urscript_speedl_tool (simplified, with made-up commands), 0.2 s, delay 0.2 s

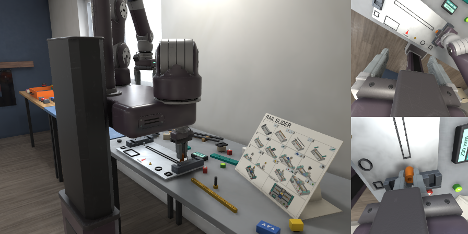R 25 504 1245, 1 100 0, 80 -1 60, 20. L -139 178 1329, 0 100 0, 85 0 -53, 94. Base. Camera 567, 0 24 97, 100 1 0

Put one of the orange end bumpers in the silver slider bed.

right: speedl(in_tool([-0.002, -0.003, 0.025, 0.00, 0.00, 0.00]), a=5)
right: rq_move(254)
left: speedl(in_tool([0.000, 0.000, 0.000, 0.00, 0.00, 0.00]), a=5)
left: rq_move(0)
set_base([0.000, 0.000, 0.00])
